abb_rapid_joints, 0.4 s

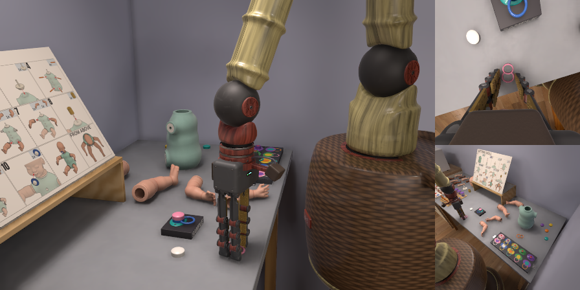R joints -31 8 42 107 0 24 66, 402 228 21, 0 0 -100, -57 -82 0, 37. Torso joints 245. Base. Camera 460 936 437, -3 -96 -29, -100 4 -1
MoveAbsJ [-31.4,7.7,41.8,106.8,0.1,23.5,65.8], vmax, fine, tool0;
g_MoveTo 37.1;
Set_torso [245.3];
Set_base [0.0,0.0,0.0];

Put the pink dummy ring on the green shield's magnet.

MoveAbsJ [-31.4,7.6,41.7,106.9,0.0,23.9,65.9], vmax, fine, tool0;
g_MoveTo 25.8;
Set_base [-0.1,-0.2,0.0];
